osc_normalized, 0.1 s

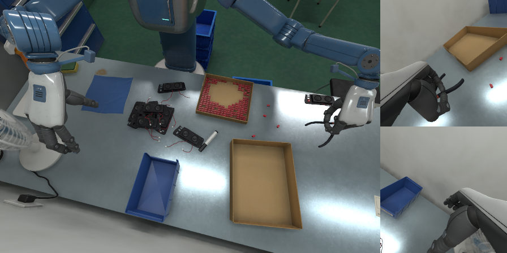R 833 -35 315, 0 0 -100, 100 0 0, 136, tips 21 -15 175, 30 148 177, 6 149 178, -18 150 173, -40 147 146. L 551 866 120, 1 0 -100, -100 -6 -1, 0, tips 24 -54 154, 26 -78 155, 9 -64 89, -14 -60 80, -31 -59 72. Camera 964 366 830, -36 -10 -93, -22 98 -2

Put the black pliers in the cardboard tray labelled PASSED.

[0.000, 0.000, 0.000, 0.000, 0.000, 0.000, -1.00, 0.000, 0.000, 0.000, 0.000, 0.000, 0.000, 0.000, 0.000, 0.000, 0.000, 0.000, 0.000, 0.000, 0.000, 0.000, 0.114, -0.091, -0.002, -0.001, -0.003, 0.039, 1.00, 0.000, 0.000, 0.000, 0.000, 0.000, 0.000, 0.000, 0.000, 0.000, 0.000, 0.000, 0.000, 0.000, 0.000, 0.000]
